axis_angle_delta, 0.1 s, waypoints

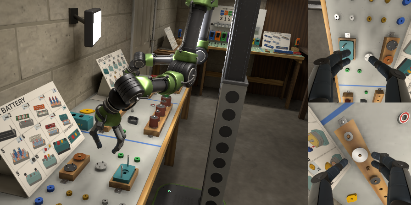R 484 -147 74, 0 0 -100, -92 39 0, 55, tips 0 -37 145, 12 36 146, -12 35 147. L 301 621 150, 0 0 -100, 100 -3 0, 43, tips 0 30 145, 12 -29 146, -12 -29 147. Base. Camera -19 1394 648, 20 -91 -36, -97 -24 8

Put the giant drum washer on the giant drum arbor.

right position: 0.0 0.0 -3.1; rotation: -0.32 0.03 0.95 0.6; gripper: 4.6; thumb: 0.0 0.5 0.0; index: 0.0 -0.5 0.0; middle: 0.0 -0.5 0.0
left position: 0.0 0.0 0.0; gripper: 4.3; index: 0.0 0.0 0.0; middle: 0.0 0.1 0.0
base: 0.0 0.0 0.0
